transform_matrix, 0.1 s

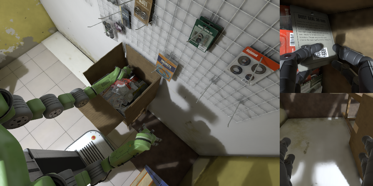R 522 -256 898, 34 3 -94, -10 99 0, 126, tips 18 -74 147, 18 74 147, -18 74 147, -18 -74 147. L 764 245 773, 57 20 -80, 79 16 60, 19, tips 19 18 147, 18 -17 146, -18 -17 146, -18 19 147. Camera 369 -281 1913, 27 26 -93, 75 -66 3
right matrix: -0.934 -0.103 0.343 0.522 -0.097 0.995 0.035 -0.256 -0.345 -0.001 -0.939 0.898; gripper: 0.126; thumb: 0.018 -0.074 0.147; index: 0.018 0.074 0.147; middle: -0.018 0.074 0.147; ring: -0.018 -0.074 0.147
left matrix: -0.244 0.788 0.565 0.764 0.967 0.157 0.200 0.245 0.069 0.595 -0.800 0.773; gripper: 0.019; thumb: 0.019 0.018 0.147; index: 0.018 -0.017 0.146; middle: -0.018 -0.017 0.146; ring: -0.018 0.019 0.147

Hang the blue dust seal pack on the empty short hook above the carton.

right matrix: -0.934 -0.103 0.343 0.522 -0.097 0.995 0.035 -0.256 -0.344 0.000 -0.939 0.898
left matrix: -0.235 0.792 0.564 0.763 0.949 0.062 0.309 0.238 0.210 0.608 -0.766 0.757; gripper: 0.022; index: 0.018 -0.020 0.147; middle: -0.018 -0.018 0.147; ring: -0.018 0.018 0.147
